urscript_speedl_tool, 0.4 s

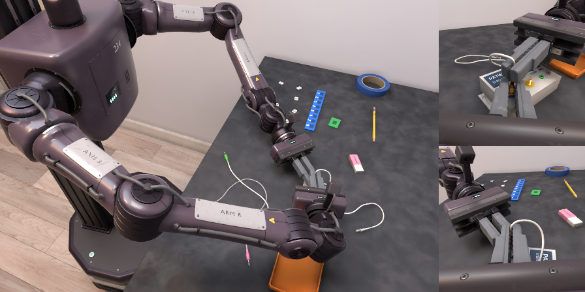R 240 635 488, 17 22 96, 99 0 -17, 3. L 237 661 497, 42 22 -88, -90 0 -43, 9. Camera 706, 0 73 68, 100 0 0

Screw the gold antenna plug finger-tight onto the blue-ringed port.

speedl(in_tool([-0.001, 0.001, -0.001, 0.00, 0.00, 0.00]), a=5) # right
rq_move(252) # right
speedl(in_tool([0.000, -0.010, 0.000, -1.21, 0.00, 0.27]), a=5) # left
rq_move(255) # left
